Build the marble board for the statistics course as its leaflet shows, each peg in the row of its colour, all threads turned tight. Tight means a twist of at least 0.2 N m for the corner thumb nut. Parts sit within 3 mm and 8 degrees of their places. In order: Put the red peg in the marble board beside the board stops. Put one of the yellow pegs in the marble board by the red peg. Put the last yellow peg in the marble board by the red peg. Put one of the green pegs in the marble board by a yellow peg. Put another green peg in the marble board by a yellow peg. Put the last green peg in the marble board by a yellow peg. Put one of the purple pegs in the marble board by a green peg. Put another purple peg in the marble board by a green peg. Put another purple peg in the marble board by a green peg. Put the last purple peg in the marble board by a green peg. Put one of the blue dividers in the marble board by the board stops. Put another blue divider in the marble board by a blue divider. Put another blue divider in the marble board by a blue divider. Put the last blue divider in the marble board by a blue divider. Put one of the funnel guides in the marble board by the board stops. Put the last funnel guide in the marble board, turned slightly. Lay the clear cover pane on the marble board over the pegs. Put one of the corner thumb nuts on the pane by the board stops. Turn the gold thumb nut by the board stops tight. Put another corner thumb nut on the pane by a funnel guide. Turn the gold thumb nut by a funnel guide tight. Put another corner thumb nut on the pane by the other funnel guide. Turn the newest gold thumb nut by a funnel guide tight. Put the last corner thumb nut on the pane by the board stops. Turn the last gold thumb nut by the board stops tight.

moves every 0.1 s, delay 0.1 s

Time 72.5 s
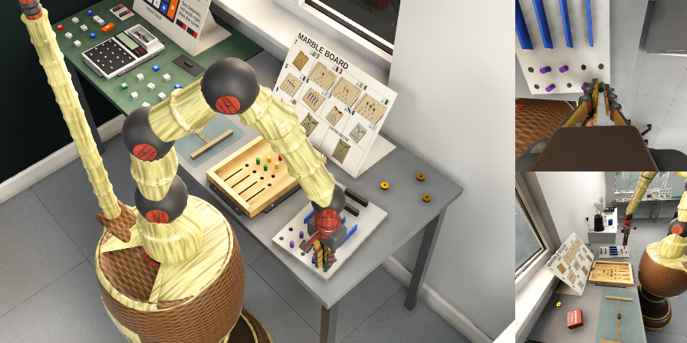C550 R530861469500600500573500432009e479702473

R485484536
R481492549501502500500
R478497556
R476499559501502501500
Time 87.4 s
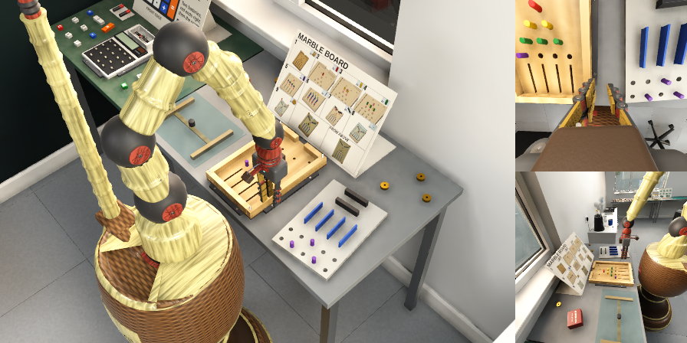C550 R496856517499600502570502428025e455695491

R522500446498498499500
R518501453498498499500
R514503463
R509507477497499499500
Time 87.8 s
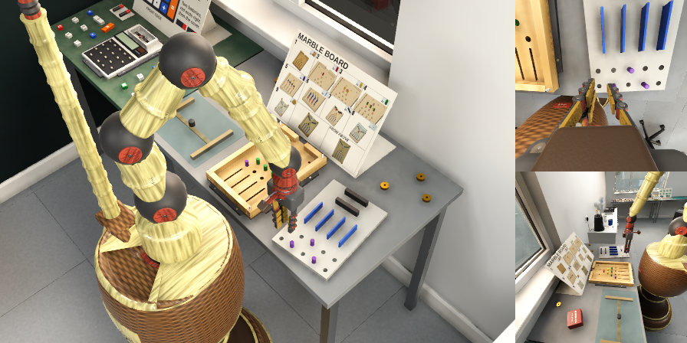C550 R506857493499600502573502431025e460695481

R504511489
R501510496
R500506499
R499502500
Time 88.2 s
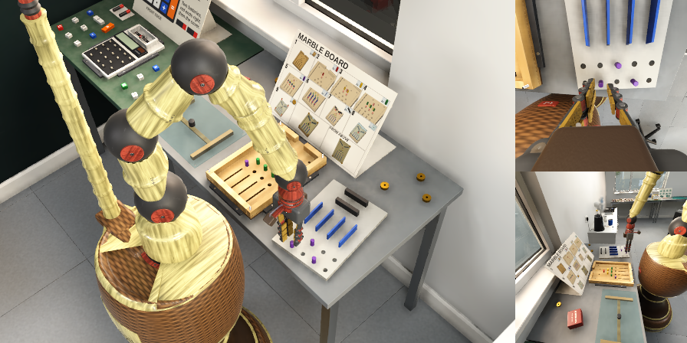C550 R508861489500600500573500432025e465697481

hold
hold
hold
hold
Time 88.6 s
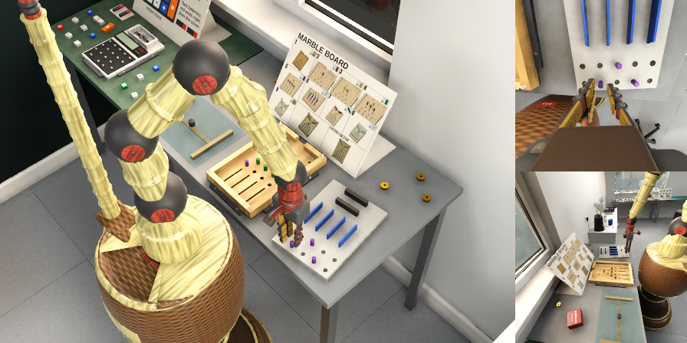C550 R508862489500600500573500432025e465698482

hold
R499499500
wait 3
R499508500501500500475
R500515500
R500512499
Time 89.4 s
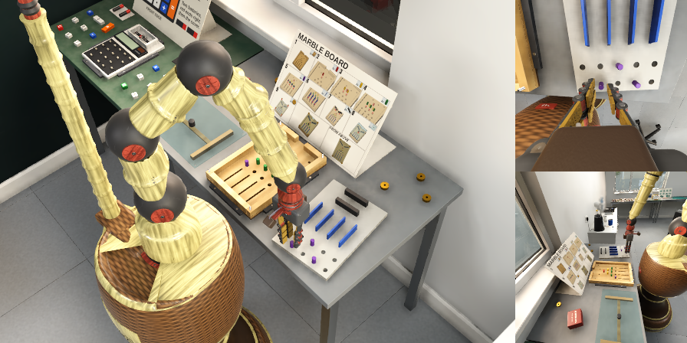C550 R508865489500600500573500432025e467699482

R500504499
hold
hold
hold
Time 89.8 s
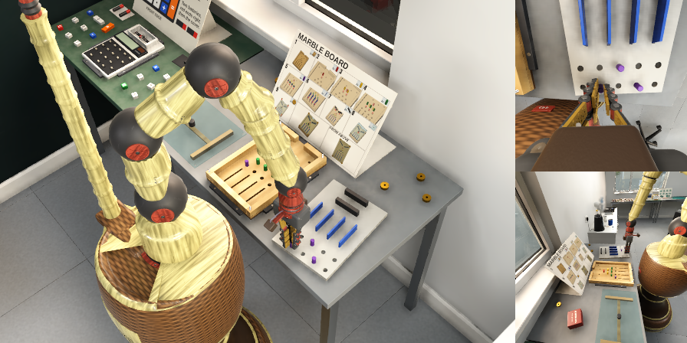C550 R509867489500600501573500432009e470701482

hold
hold
R499498500
R499494500
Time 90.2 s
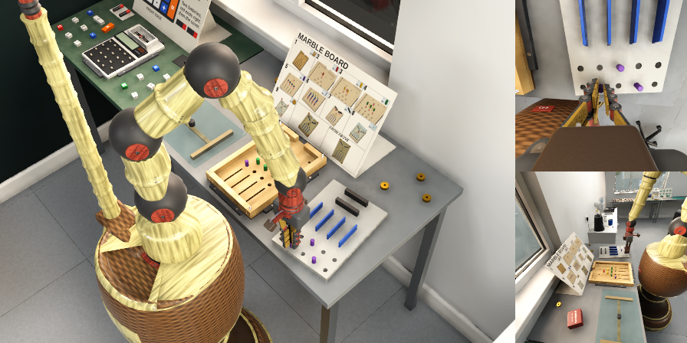C550 R508867489500600501573500432009e470701482

R499489500
R498481503
R496476508
R491478521500501500500
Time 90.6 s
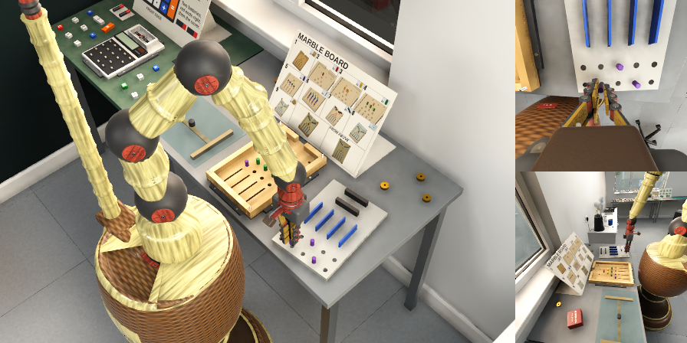C550 R508861490500600500573500432008e466698482

R487485534500502501500
R483492547500502501500
R480497555501502501500
R478499558502503500500
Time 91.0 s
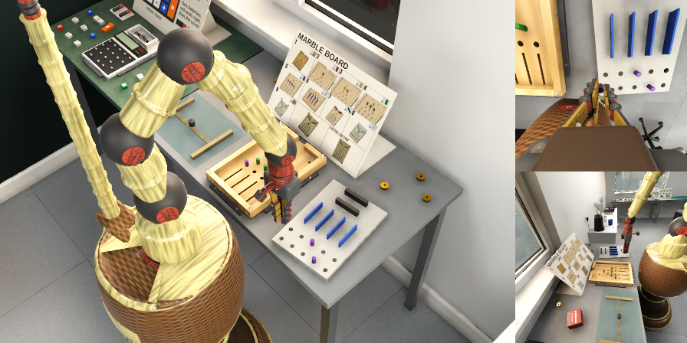C550 R502856506500600498571499430008e458694486

R477499558502503501500
R477498557502503501500
R478499557503503501500
R478499558503503501500
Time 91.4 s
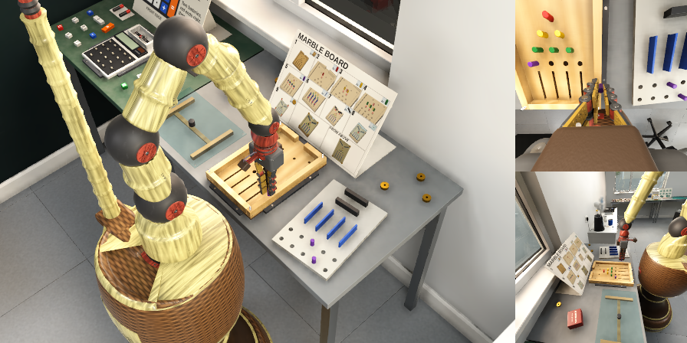C550 R493856531501600498568498427008e454695497

R478500556502503502500
R481502548
R485506538502502501500
R491512524
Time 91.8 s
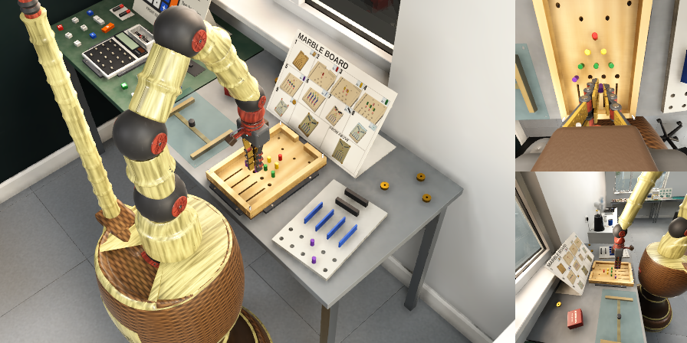C550 R484857554501600499565499424008e453698509

R496516511
R499514503
R500508500
R500503498
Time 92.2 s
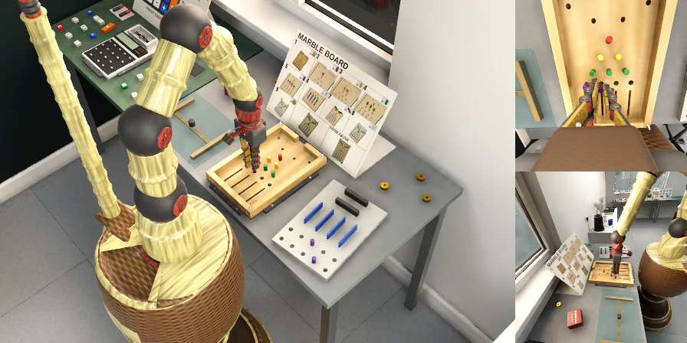C550 R482863559500600500565500424008e455702516

hold
hold
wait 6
R500499498
R500501498
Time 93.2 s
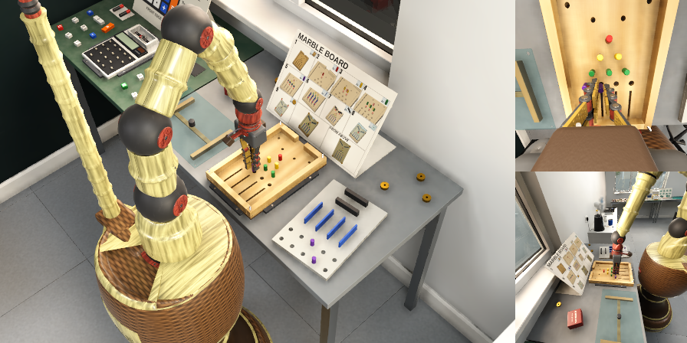C550 R482864559500600500564500424008e455702517

R500503499
R500504499
R500504499
R500504499
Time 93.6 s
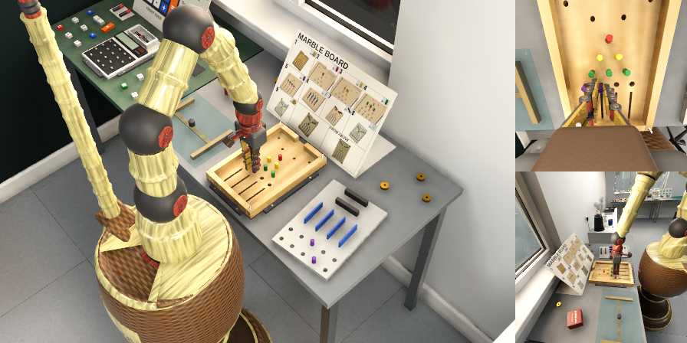C550 R482865559500600500564500424008e456703518

R499505499
R499503499
hold
hold
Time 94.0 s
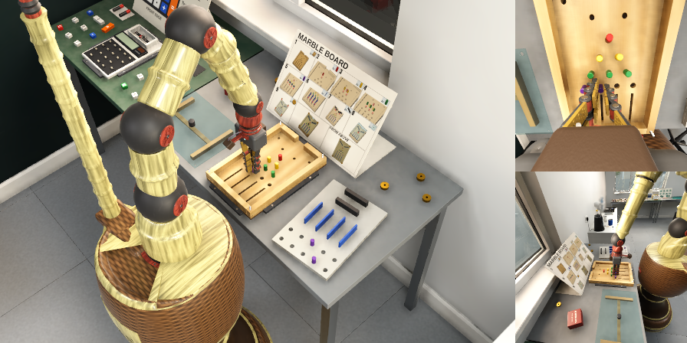C550 R482867559501600500564500423008e457704519

R500500499500500501516
hold
R500499499
hold
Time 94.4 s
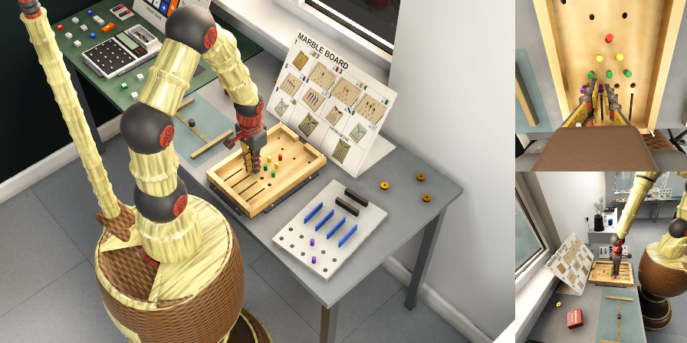C550 R483867559500600500564500423008e457705519

hold
R500498498
hold
R500497499
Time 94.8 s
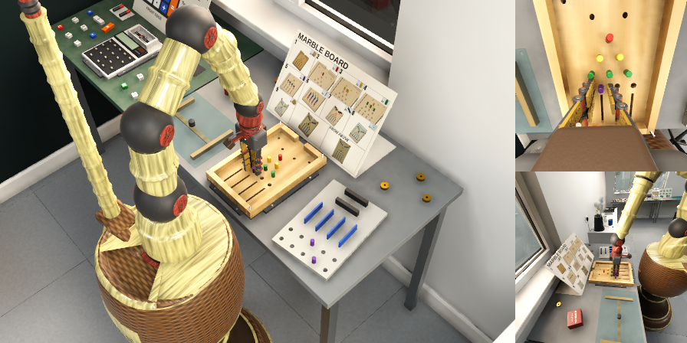C550 R482867559500600500564500423025e457705519

R500493499
R500488499
R501481496
R504477492
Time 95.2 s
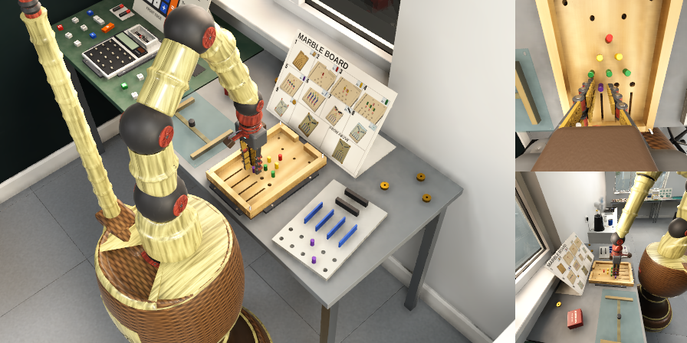C550 R482865559500600500564500423024e456703517

R511479481500499500500
R519485467500498500500
R527492453500498500500
R532497445499498500500
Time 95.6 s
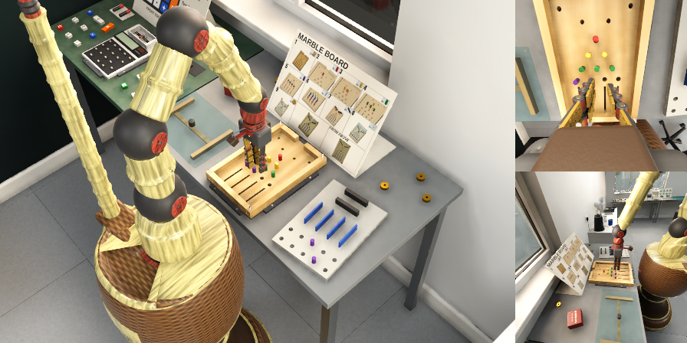C550 R487857551500600501566501425025e454698508

R534499441499497499500
R534499440499497499500
R534499439498497499500
R534500439498497499500
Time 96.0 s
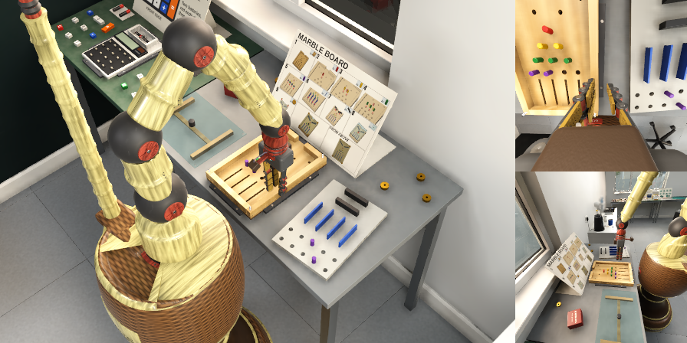C550 R502856527499600502569502427025e459696496

R534500439498497499500
R533500441498497499500
R528501450
R522502460498499499500
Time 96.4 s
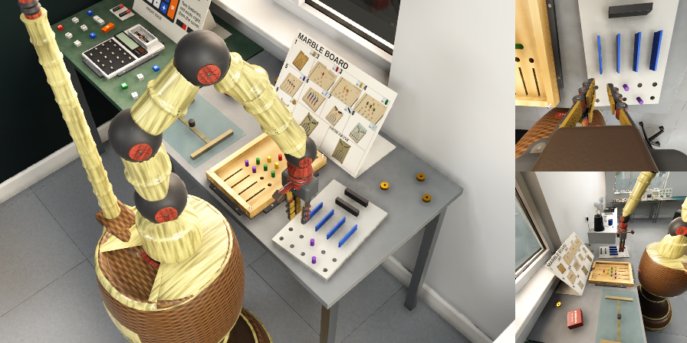C550 R516856501499600502572502431024e466697486

R513507476498499499500
R505511489498499499500
R501510497
R500506499
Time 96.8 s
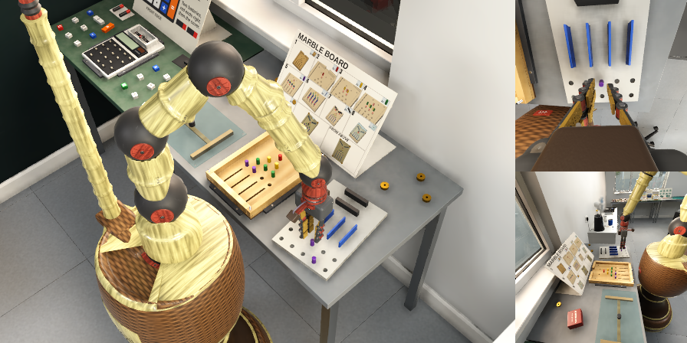C550 R523860490499600501573502432025e473699482

R499502500
hold
hold
hold
